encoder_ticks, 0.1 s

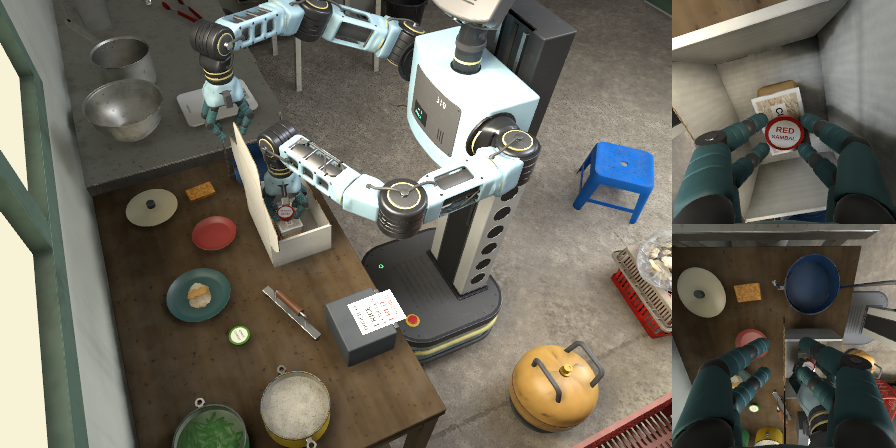R joints 115 15 -101 50 -69 102 34, 580 -134 246, 0 1 -100, -100 -2 0, 30, tips 19 -23 131, 19 23 131, -19 23 131, -19 -23 131. L joints 87 12 -84 76 86 -94 -130, 507 6 74, 0 0 -100, 97 -24 0, 33, tips 19 25 131, 19 -25 131, -19 -24 131, -19 24 132. Torso joints 576. Base. Camera 722 821 1012, -25 -59 -77, -92 39 0
3356,2219,899,2612,1267,3210,2431,30,19,-23,131,19,23,131,-19,23,131,-19,-23,131,3042,2183,1090,2912,3024,974,565,33,19,25,131,19,-25,131,-19,-24,131,-19,24,132,576,0,0,2048

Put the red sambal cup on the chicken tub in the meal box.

3356,2219,899,2612,1267,3210,2431,30,19,-23,131,19,23,131,-19,23,131,-19,-23,131,3070,2191,1115,2918,3045,937,568,45,19,31,131,19,-31,131,-19,-31,131,-19,31,131,576,0,0,2048
